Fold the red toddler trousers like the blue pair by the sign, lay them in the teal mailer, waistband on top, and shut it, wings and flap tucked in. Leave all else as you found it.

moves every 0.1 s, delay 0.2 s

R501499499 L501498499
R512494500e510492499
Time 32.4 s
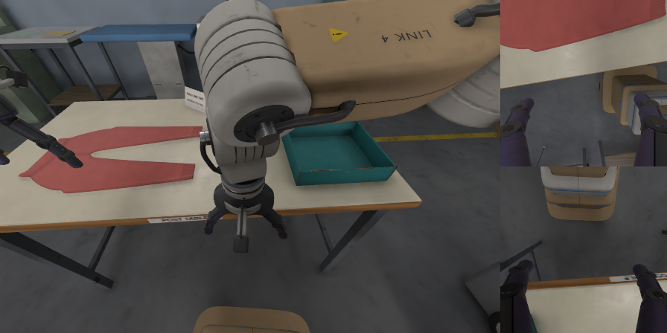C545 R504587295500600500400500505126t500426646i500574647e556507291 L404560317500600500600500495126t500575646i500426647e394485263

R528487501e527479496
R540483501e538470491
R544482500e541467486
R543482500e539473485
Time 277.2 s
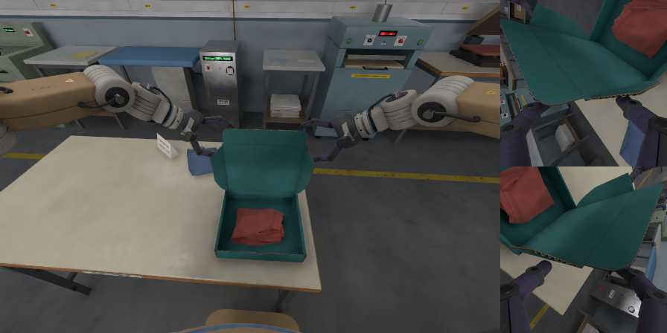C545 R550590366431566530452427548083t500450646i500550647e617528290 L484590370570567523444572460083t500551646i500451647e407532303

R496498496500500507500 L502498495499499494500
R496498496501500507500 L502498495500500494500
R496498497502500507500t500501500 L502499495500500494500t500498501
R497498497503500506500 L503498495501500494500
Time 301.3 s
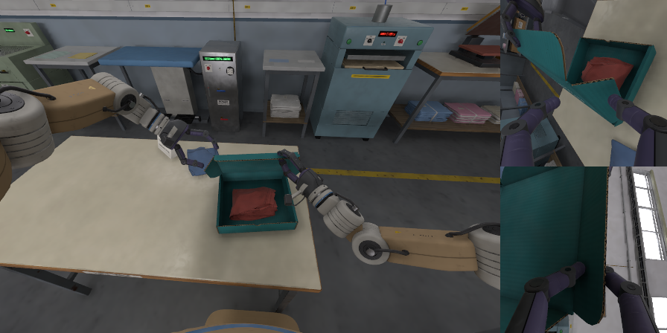C545 R529594357445492583497401489000t500494645i500509645e614577279 L472599364574567494436567461062t500540646i500461647e418536307

R500496495489501499500 L501499500500499501500
R499496494490501500500 L501498500500498501500
R500496493490501500500 L501498499
R500496491491501500500 L500498499500499501500
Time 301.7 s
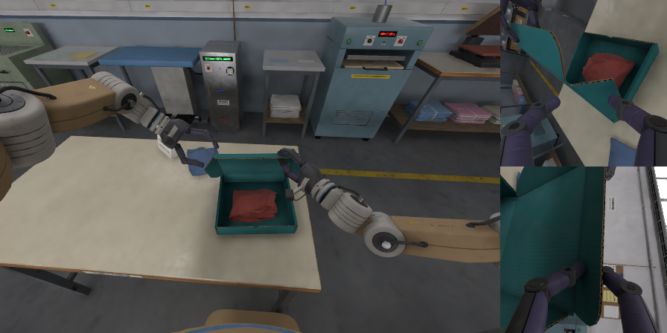C545 R529593356446507584496400506000t500494645i500508645e618570280 L472599365573568496437566459062t500540646i500461647e419536308

R500497490492502499500t500519490i500465474 L500498499
R500497490494502499500 L501498499500499500500
R500497489495501500500 L501498499500498500500
R500498487496501500500 L501499499500498501500
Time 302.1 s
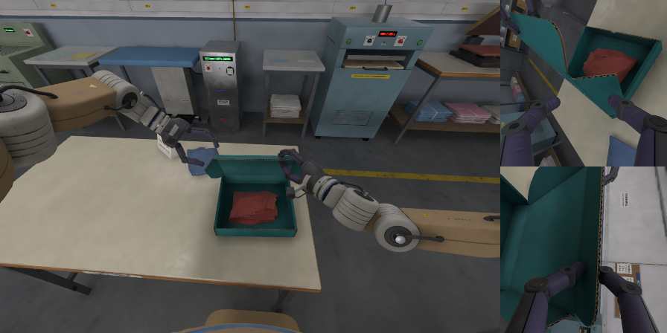C545 R529593353448519583496402519000t500494645i500508645e620566281 L472599366573569497437565458062t500540646i500461647e419536308

R500498486497502500500 L501498499
R499499486499502500500 L501498499500499501500
R500499486 L501498499
R499499485501501500500 L500498500500498501500
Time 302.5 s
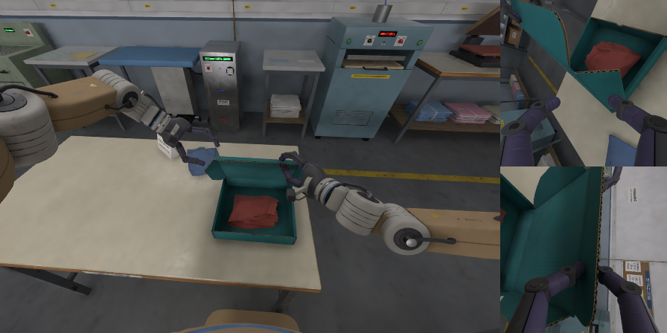C545 R530592349450524583496404526000t500494645i500508644e621566280 L472599367572569498437565457062t500540646i500461647e420536308

R500499486501502500500e497507499 L500498500
R500499486500502500500 L500498499
R500498487500502500500 L501499499500499500500
R500499487501502500500 L501498499
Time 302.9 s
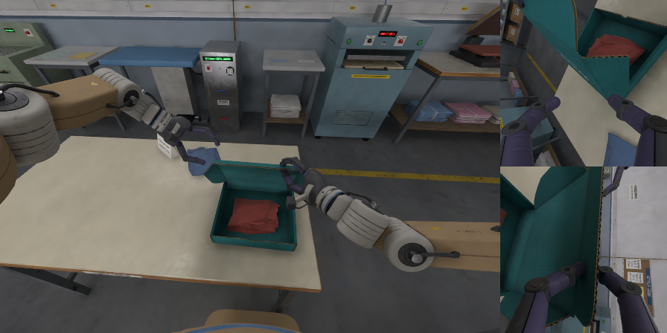C545 R530592343452524584497404526000t500494645i500508644e621569279 L472599368571570499437564455062t500540646i500461647e420535308

R499499488 L500498499500499501500
R500499489501501500500 L500498499500499501500
R500499489501502500500
R500499490 L501499499500499500500
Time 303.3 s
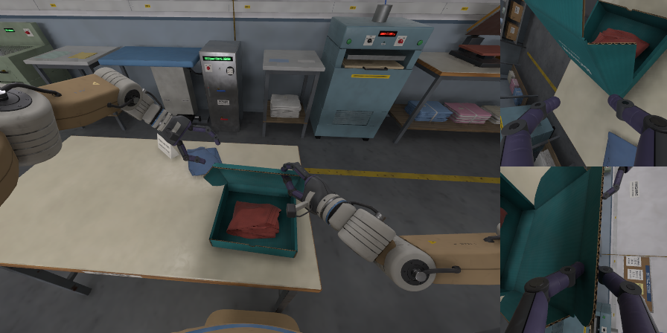C545 R530592339454525585497404526000t500494645i500508644e619573277 L472599369571570500437563455062t500540646i500461647e421535308

R499499491
R500499492500501500500 L501498499500499501500
R500499493 L500498498500499501500
R500498495 L500498498
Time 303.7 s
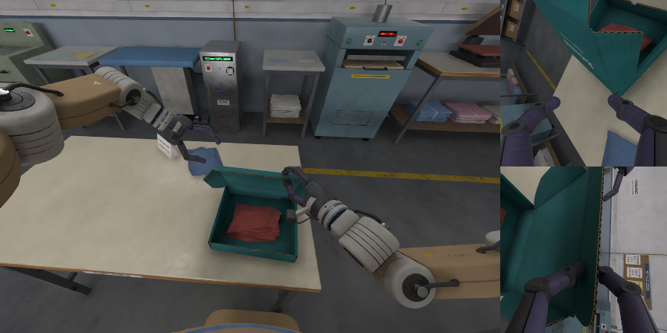C545 R530592335455524586497403526000t500494645i500508644e617578275 L473599370571571501438563454062t500540646i500461647e422536308

R499498496 L500498498500499500500
Rt500520489i500466475
hold
hold
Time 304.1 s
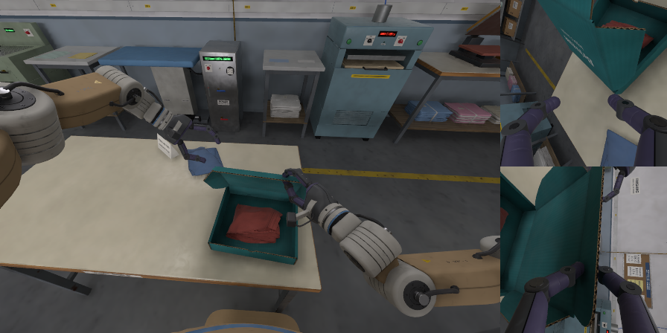C545 R530592334456525586497404527000t500494645i500508644e616580274 L473599370570571501438562453062t500540646i500461647e422535308

hold
R500499497
R499499497
R499499497
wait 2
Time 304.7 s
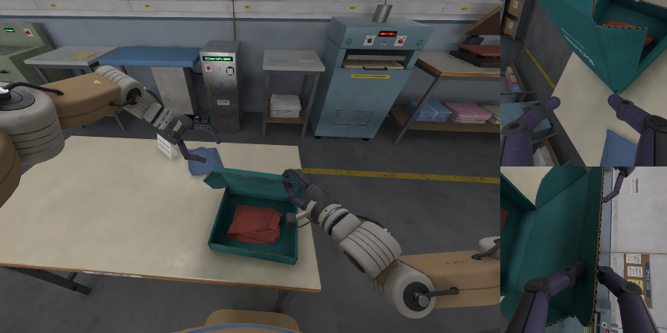C545 R530593334456525586497404526000t500494645i500508644e616580274 L473598370570571501438562453062t500540646i500461647e422535308

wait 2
R500499498500500501500 L499499497
R500498500499500501500 L498499497
R499497502497500500500 L496499497
R500496504495500501500 L495498496
R500495506495499501500 L495498496
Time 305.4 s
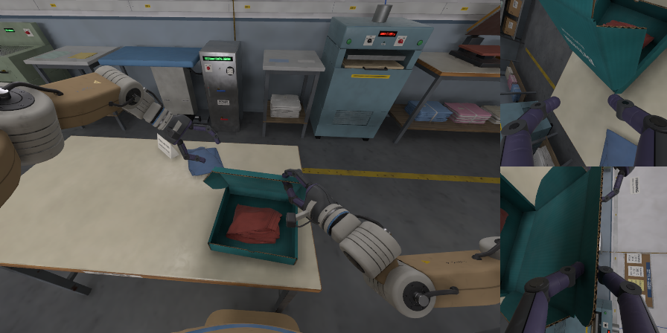C545 R530593334456525586498404527000t500494645i500508644e616580274 L472599370570571501438562453062t500540646i500461647e422535308

R501495507495500501500 L495498496
R501494507494500501500e510462514 L495499496
R502494509494500501500e510458514 L495499496
R503494511494499501500 L495499496
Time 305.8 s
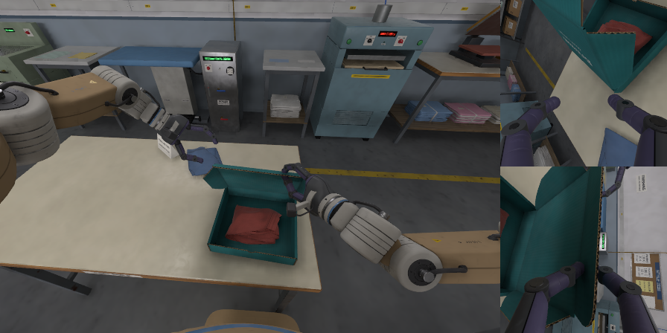C545 R530592337456531584499406534000t500494645i500508644e620571278 L470599370570571502438562453062t500540646i500461647e420535308

R503495511493499501500i500467476 L495499496
R503494512493500501500 L496498497
R503494514492500501500 L497498497
R503495514492500501500
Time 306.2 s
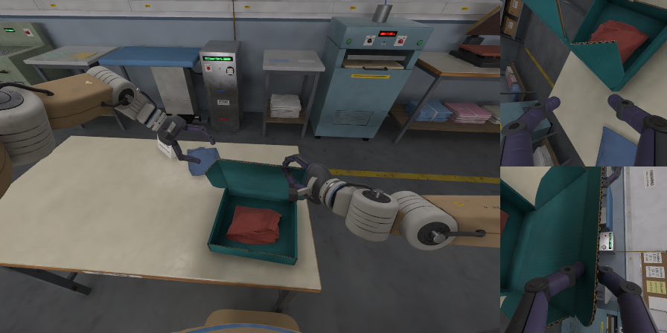C545 R531590342455537581501409542000t500494645i500508644e623556283 L468599369570571502438562453062t500540646i500461647e419535308

R503495514492500501500
R503495514492500501500
R503494514492500501500
R503494514493500500500
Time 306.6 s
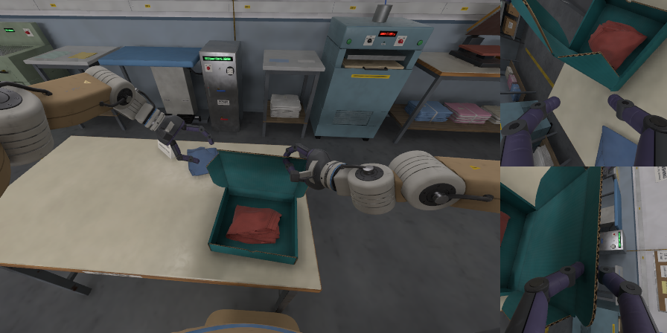C545 R532588349455545577502414551000t500494645i500508644e622546286 L467599369570571502438562453062t500540646i500461647e419535307

R502495513494500500500
R502496512494500501500e494490505
R502496510495500501500e494490504
R502496508496500501500
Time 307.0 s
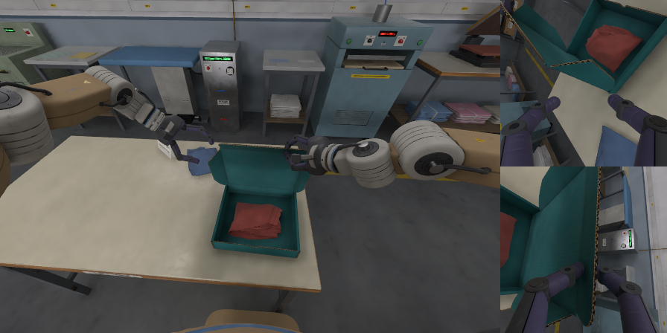C545 R533587355454552572503420560000t500494645i500507644e619541288 L467599369570571501438562453062t500540646i500461647e419535307

R502496506497500501500
R501497504498500500500
R501498502499500500500
R500498501
